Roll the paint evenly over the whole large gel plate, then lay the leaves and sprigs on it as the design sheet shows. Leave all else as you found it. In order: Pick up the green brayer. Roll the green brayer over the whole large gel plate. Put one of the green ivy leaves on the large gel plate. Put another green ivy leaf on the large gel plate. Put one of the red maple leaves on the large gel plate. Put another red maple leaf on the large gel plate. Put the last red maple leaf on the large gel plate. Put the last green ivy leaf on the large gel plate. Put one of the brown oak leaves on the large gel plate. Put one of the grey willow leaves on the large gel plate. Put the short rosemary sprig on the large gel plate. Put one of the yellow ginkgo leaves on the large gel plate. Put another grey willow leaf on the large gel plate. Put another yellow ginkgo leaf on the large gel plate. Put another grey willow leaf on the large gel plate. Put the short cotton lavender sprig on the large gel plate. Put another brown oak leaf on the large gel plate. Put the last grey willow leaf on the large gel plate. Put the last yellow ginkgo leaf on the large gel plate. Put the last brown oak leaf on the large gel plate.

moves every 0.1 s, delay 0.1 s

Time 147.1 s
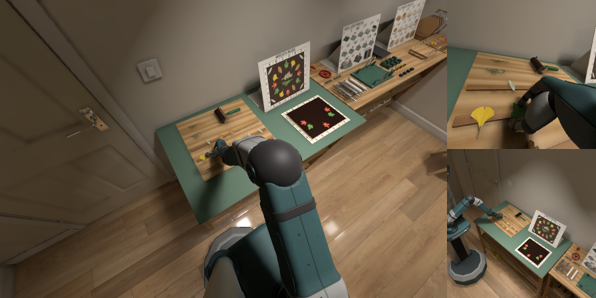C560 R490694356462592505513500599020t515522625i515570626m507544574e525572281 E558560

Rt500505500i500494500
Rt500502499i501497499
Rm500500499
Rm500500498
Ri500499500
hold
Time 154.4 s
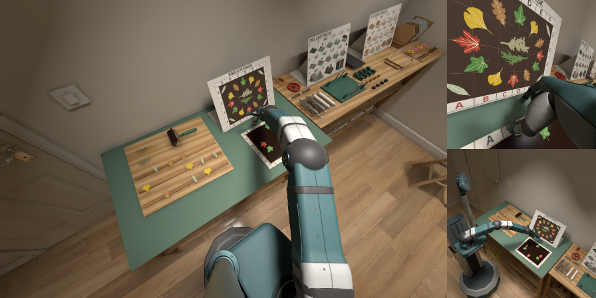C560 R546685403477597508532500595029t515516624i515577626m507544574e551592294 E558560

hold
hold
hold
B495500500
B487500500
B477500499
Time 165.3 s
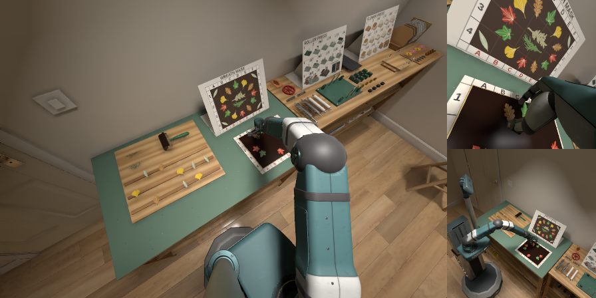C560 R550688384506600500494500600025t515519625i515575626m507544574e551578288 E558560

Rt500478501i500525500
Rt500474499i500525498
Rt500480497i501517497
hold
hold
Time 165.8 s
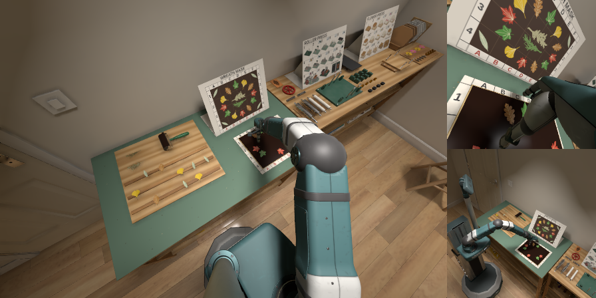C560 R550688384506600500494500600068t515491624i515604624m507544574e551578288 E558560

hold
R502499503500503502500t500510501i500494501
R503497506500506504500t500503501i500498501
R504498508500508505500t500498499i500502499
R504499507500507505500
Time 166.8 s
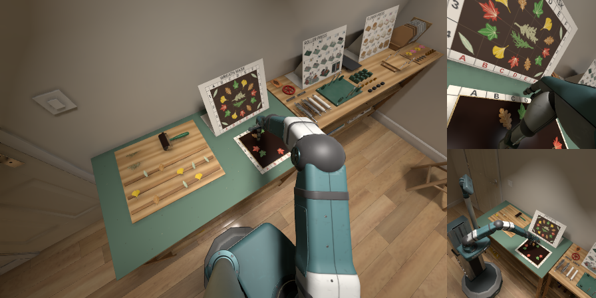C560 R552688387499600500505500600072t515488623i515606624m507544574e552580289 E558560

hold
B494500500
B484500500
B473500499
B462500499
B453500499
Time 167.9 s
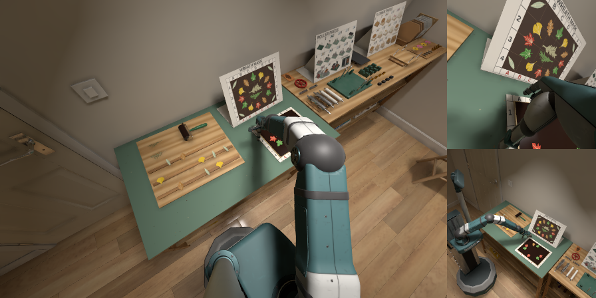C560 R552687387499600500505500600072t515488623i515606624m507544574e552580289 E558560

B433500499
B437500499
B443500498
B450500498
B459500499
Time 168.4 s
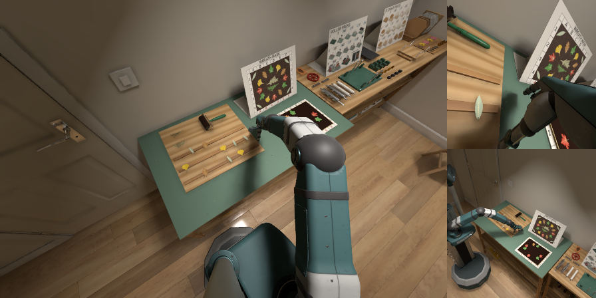C560 R552687387499600500505500600072t515488623i515606624m507544574e552580289 E558560

B469500500
B480500500
hold
hold
hold
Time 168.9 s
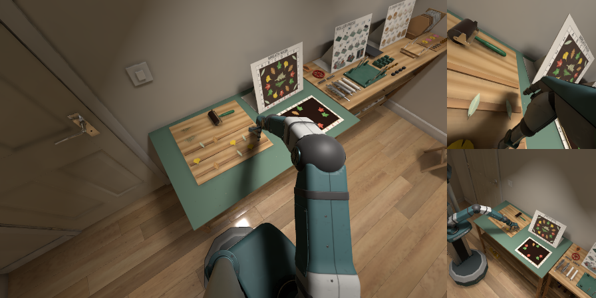C560 R552687387499600500505500600072t515488623i515606624m507544574e553580289 E558560

hold
hold
Rt500515502i500489502
R501500500t501516501
Rt500514499i500487501
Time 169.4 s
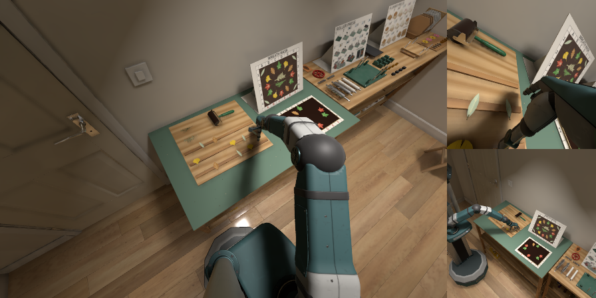C560 R552688387499600500505500600068t515491624i515603625m507544574e552580289 E558560

Rt500509494i500489493
Rt500510487i500489489
Rt501510484i501489483
Rt501510488i501490488
Rt500505493i501491493
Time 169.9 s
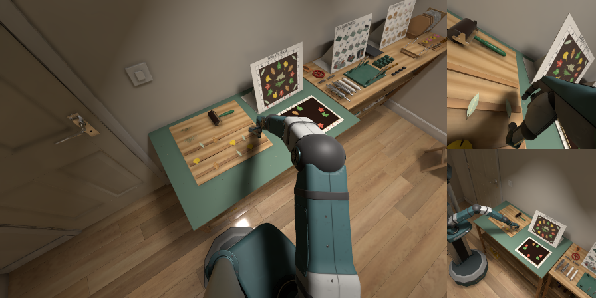C560 R552687387499600500505500600035t516513613i516581615m507544574e552580289 E558560

Ri500497498
Rt500501499i500499499
Rt500502500m500500499
Rt500504500i500498500m500500501
Rt500501500i500499500m499500500
Rt500499500i500499500m500500499
Rt500499500m499500500
Ri500499500m500500499
hold
Rt501502500m500500501
Rt501500500m500500501
Rt500501500i500499500m500500499
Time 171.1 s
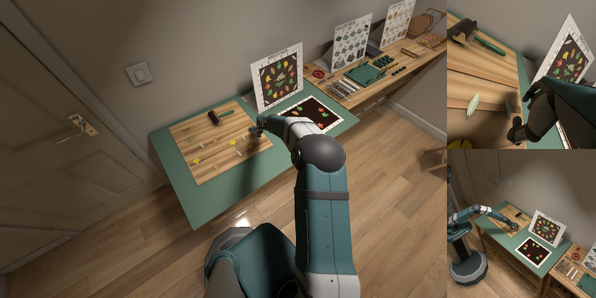C560 R552687387499600500505500600021t517521606i517571607m506544573e552580289 E558560

Rt500501500m501500500
Ri500500501m500500501
Rt500501500
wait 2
R494506504500499500500i500500499
R489513507
R490518506500499500500
R494518504
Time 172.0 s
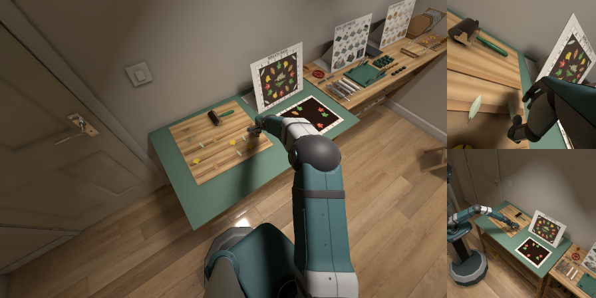C560 R549691389499600500504500600021t517522606i517572607m506544575e551584291 E558560

R497514501
R498510500t501505500i501495500
R499505500
R500502500
Ri500496501
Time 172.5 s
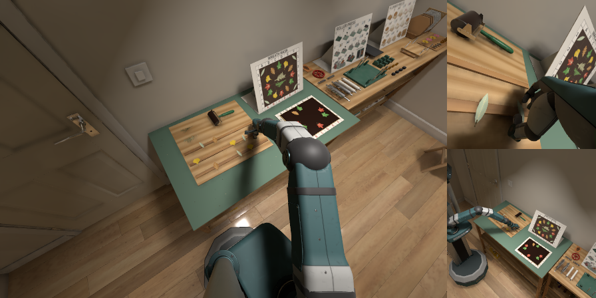C560 R548697389499600500504500600015t517526606i518568607m506544575e550588293 E558560

Rt500501500i500496501
R500500500500500500500t500502500i500495500
Rt500503500i501494500
Rt500504500i500494500
Ri500495500
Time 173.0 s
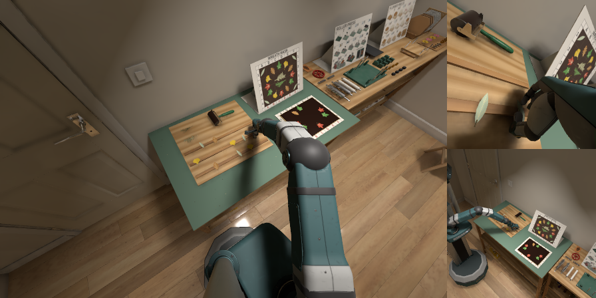C560 R548697389499600500504500600009t517529607i518562608m506544574e550588293 E558560

Rt500503500i500494500
Rt500503500i501494500
Rt500503500i501494500
Rt500500499i500498498
R500500499m500500498
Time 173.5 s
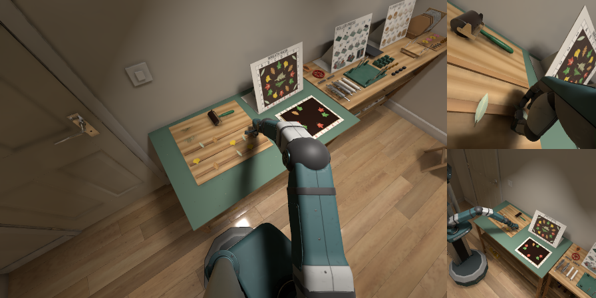C560 R548697390499600500504500600002t517532607i519556609m506543574e550588293 E558560

Ri500499498
Rm500500497
hold
hold
R500501500
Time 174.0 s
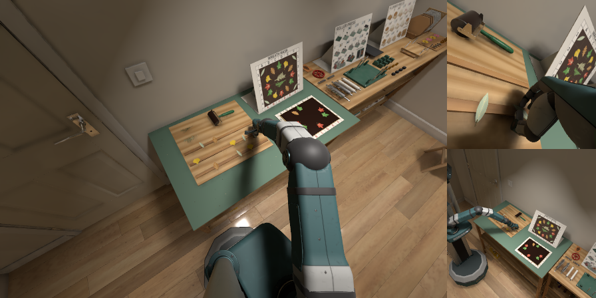C560 R548697389499600500504500600003t517532606i519556608m506544571e550588293 E558560

R500502500
hold
hold
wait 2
R504490499
R512480499500500499500
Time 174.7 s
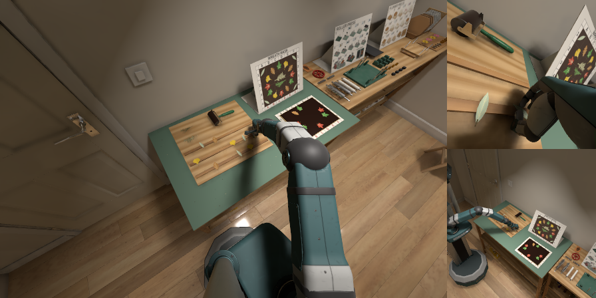C560 R548697389499600500504500600003t517532606i519556608m506544571e550588293 E558560

R531481498501500497500
R550489497501501495500
R562495497500502494500
R565496497500502493500
R565497496500501493500
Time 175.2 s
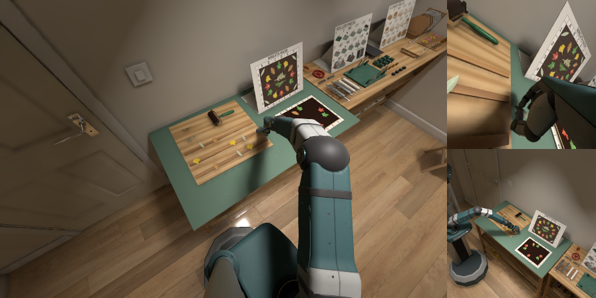C560 R567690388505600501505499600003t517532606i519556608m506544571e558583290 E558560

R565498496500501493500
R566500496500501493500
R565502496499501493500
R564502496499501493500
R561502496499501494500
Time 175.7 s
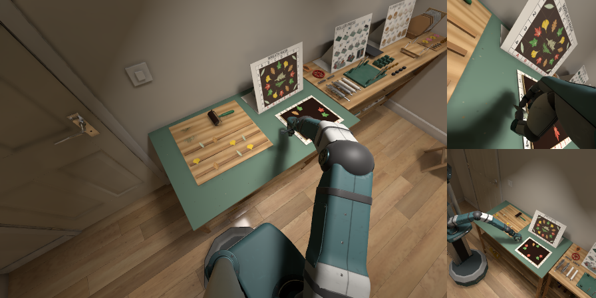C560 R600690386517598500507499600003t517532606i519556608m506544571e572586289 E558560

R550502496499501495500
R537502497500501496500
R521501499
R508500499500500499500
hold
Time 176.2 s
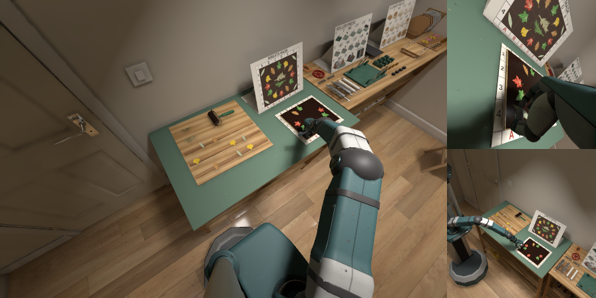C560 R623691385525597498509500600003t517532606i519556608m506544571e582593287 E558560

hold
hold
hold
R500507500
R500513500
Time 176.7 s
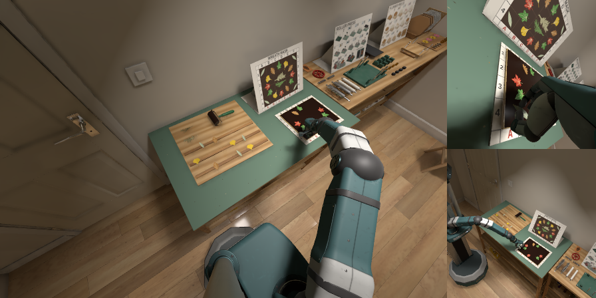C560 R624691385525597498508500600003t517532606i519556608m506544571e582593287 E558560

R500514500
R500511500t501501500i500499500
Rt500501500i500499500
Rt500499500i500501500
Rt499496501i499503500
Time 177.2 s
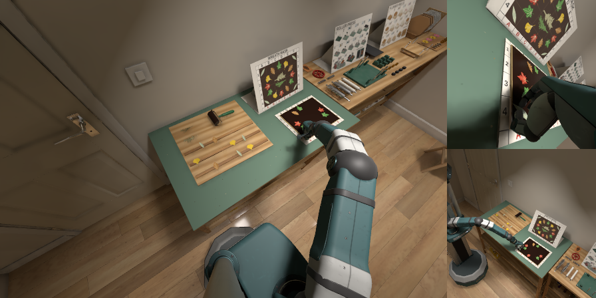C560 R623696385525597498508500600003t518532607i519556608m506544571e582597288 E558560

R500500499t499495500i499505500
Rt500498500i499508500m500500501
Rt500501499m500500502
hold
Rm500500502
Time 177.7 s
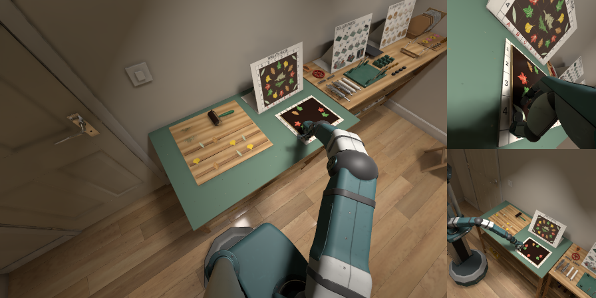C560 R623696384525597498508500600010t517529606i518564608m506543573e582597288 E558560

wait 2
R500487501501501501500t499489501i498511499
R499471501501504503500t498488501i499512499
R498453502504512509500
R496446503506520515500
R497452504506520516500
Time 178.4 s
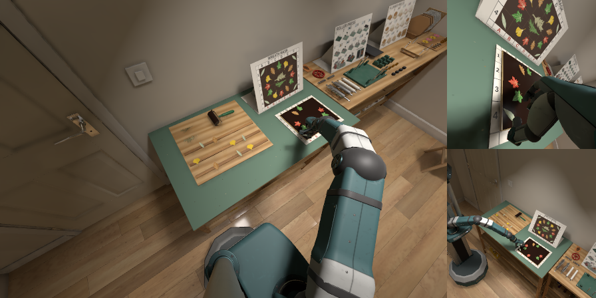C560 R623686385519598499516498599026t515519607i516575607m506543574e581589286 E558560

R497467503505516512500
R499483502503509507500t501500499
R500494501
hold
R500500500
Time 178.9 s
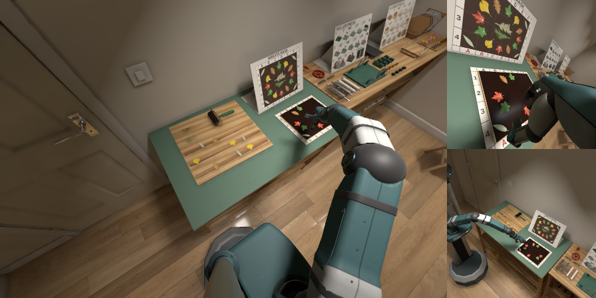C560 R621670387502600504540496592027t516518606i516577607m506543574e580581283 E558560

R500500500500500500500
B500500505
B501500514
B503500526
R499500500 B505500536
R499500500 B506500546
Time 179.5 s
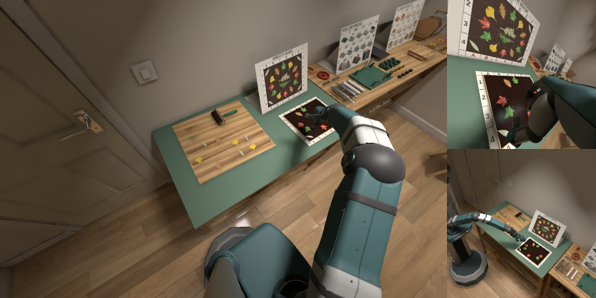C560 R621670387502600504540496592027t516518606i516577607m506543574e579581284 E558560

B506500555
R499499500 B507500563
R499500500 B508501569
B508501575
R499500500 B509501579
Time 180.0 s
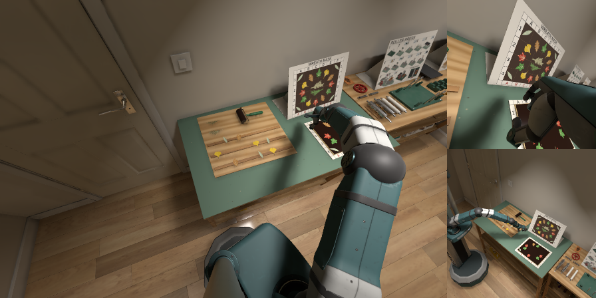C560 R620670387502600504540496592027t516518606i516577607m506543574e580581284 E558560

R499499500 B509501581
B509501582
B509501581
B509501580
B509501577
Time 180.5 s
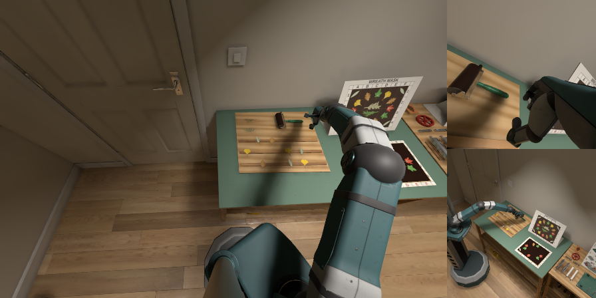C560 R620670387502600504539496592027t516518606i516577607m506543574e578581285 E558560

B509501572
B508501566
B506500559
B505500551
R500499499 B505500542
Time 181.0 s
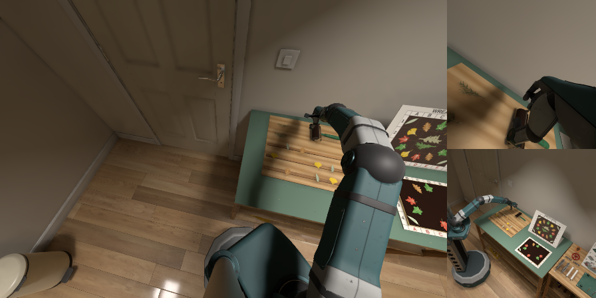C560 R620670387502600504539496592027t516518606i516577607m506543574e579581284 E558560

B504500532
R501500500 B502500521
R501500500 B501500511
R501500499
hold
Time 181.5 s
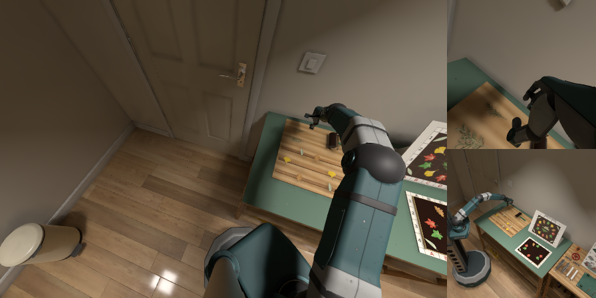C560 R621670387502600504540496592027t516518606i516577607m506543574e580581284 E558560

hold
hold
R501507501502505503500
R502515501503511508500
R502527502505517512500
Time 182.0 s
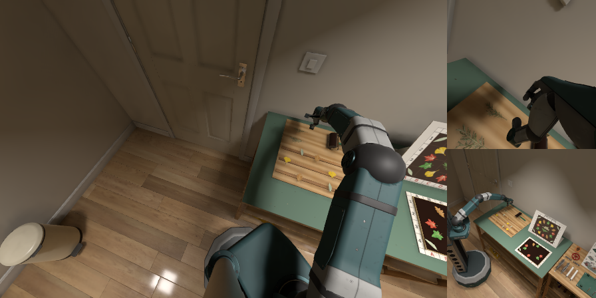C560 R621671387500600505542495591027t516518606i516577607m506543574e580582284 E558560

R502536503507520515500
R502536502506518513500
R502528501505514510500
R501515501503508505500
R500505500
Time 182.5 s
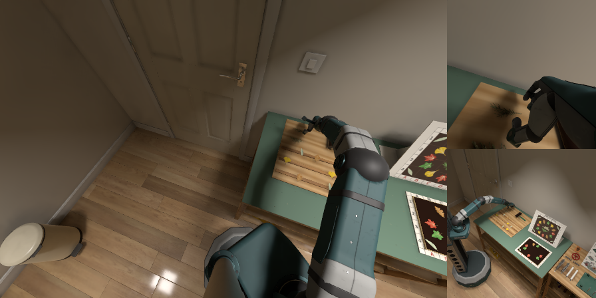C560 R621687388482597517568500574027t516518606i516577607m506543574e583592286 E558560

R500501500500500500500
hold
hold
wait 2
R499499500
hold
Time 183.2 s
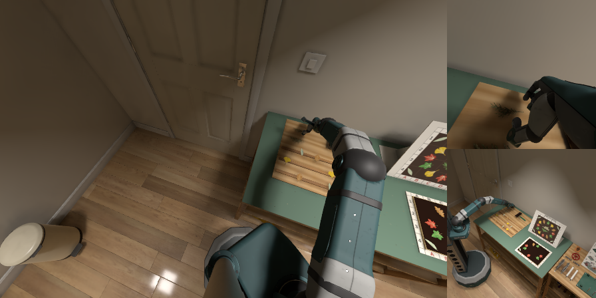C560 R621688389481596518569500572027t516518606i516577607m506543574e583593287 E558560

hold
hold
R491505507500499500500
R483511514500498501500
R484519514500498500500
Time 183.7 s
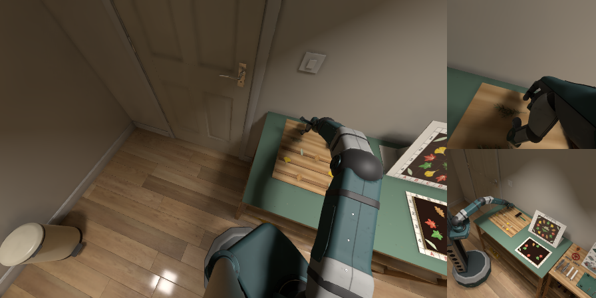C560 R617690392480596518568500573027t516518606i516577607m506543574e581596289 E558560

R490523509501498500500
R495520504
R498514501t500504500i500495500
R500506500
Ri500495500
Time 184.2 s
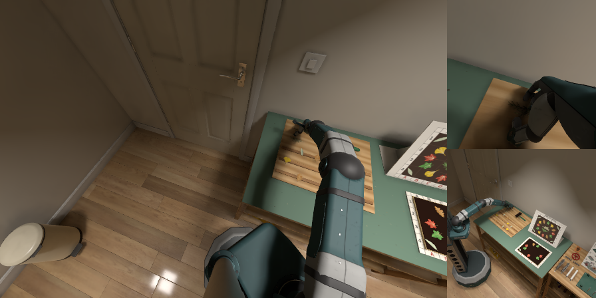C560 R615699394480596518567500574023t516520606i517573607m506543574e581604290 E558560

R501500500t501503500i501495500
Ri501495500
Ri501495500
R500500500t499496500i500495500
Rt499496500i500495500
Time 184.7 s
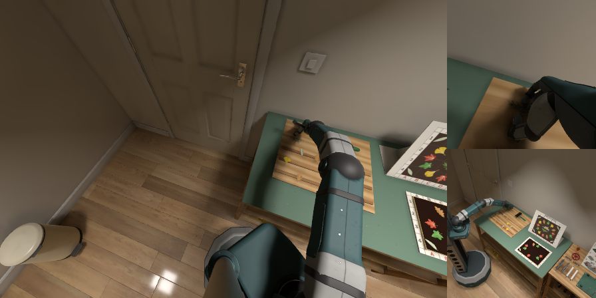C560 R615699394480596519567500574017t517523606i518567607m506543574e581604290 E558560

Ri500495500
Ri501495500
Ri501495500
Ri500495500
Ri500495500
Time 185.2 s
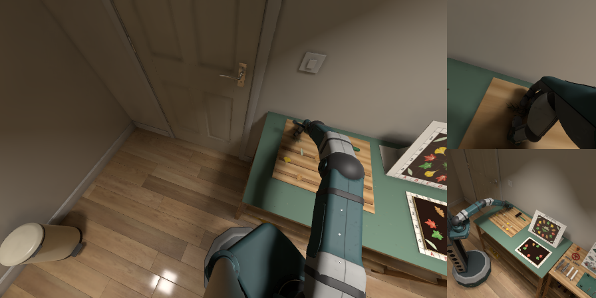C560 R615699394480596519567500574017t516520606i519559608m506543574e581604290 E558560

Rt500501500i500500499
Rt500503500i500499499m500500498
Rm500500497
Rm500500497
Rm500500497
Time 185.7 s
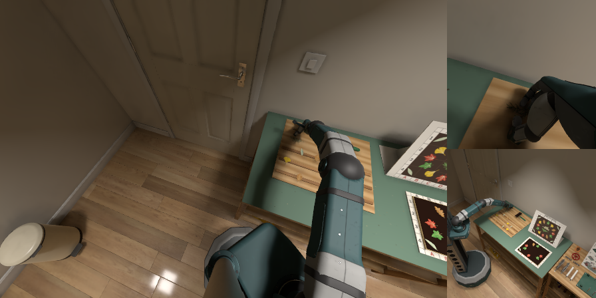C560 R615699394480596519567500574016t516521607i518559608m506544572e581604290 E558560

Rm500500497
hold
R500502500
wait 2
R499489498
R496475495
R486463483
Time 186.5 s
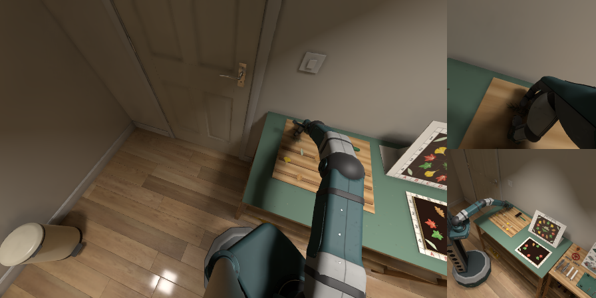C560 R615698394480596518567500574015t516521607i518559608m506544568e581602290 E558560

R474459470500499501500
R467457462500498501500
R465458459500498501500
R464458459500498501500
R463459459499497501500
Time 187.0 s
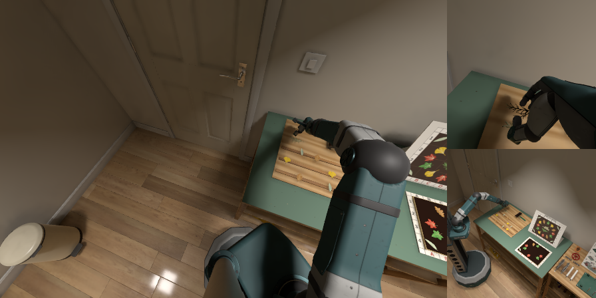C560 R602677379479596520565499576015t516521607i518559608m506544568e574572281 E558560

R462459459499497501500
R463460458499497501500
R463460458500497501500
R462460459500496501500
R461461459499496501500
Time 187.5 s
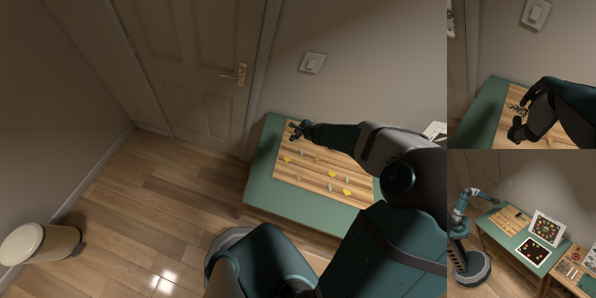C560 R582654355476595520561499579016t516521607i518559608m506544568e561543255 E558560

R461461458499496502500
R461461458499495502500
R461461458499494501500
R461462458500494501500
R463464460500494501500
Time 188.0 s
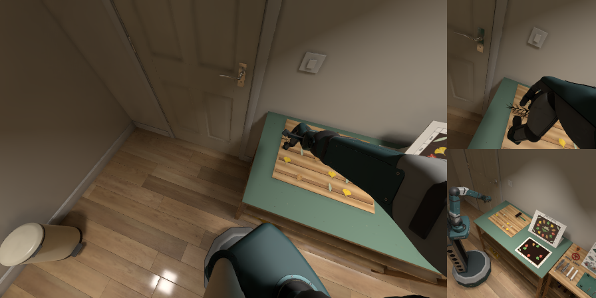C560 R564635335474595518555499584016t516521607i518560608m506544568e553533231 E558560

R469470467499495501500
R476478476499496501500
R485488488499497501500
hold
hold
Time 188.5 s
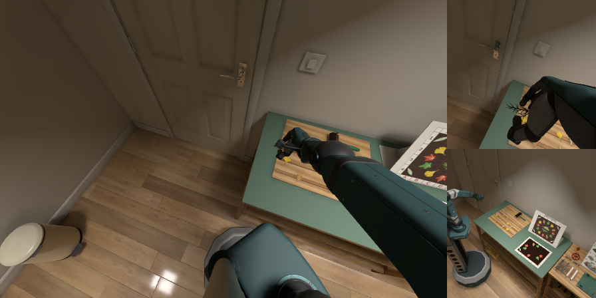C560 R551622320471594516548500588016t516521607i518560608m506544568e549531208 E558560

hold
hold
hold
B500500498
B500500491
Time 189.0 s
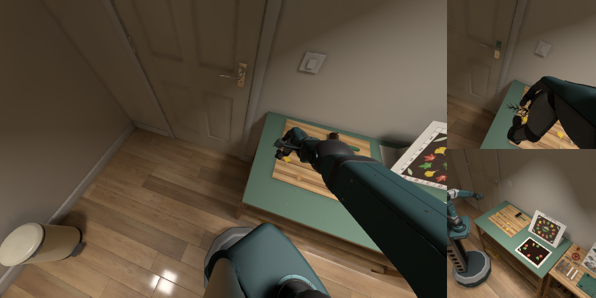C560 R551622320471594516548500588016t516521607i518560608m506544568e549531208 E558560

B499500480
B498500469
R501500499 B497500459
B497500450
R501500500 B497500441
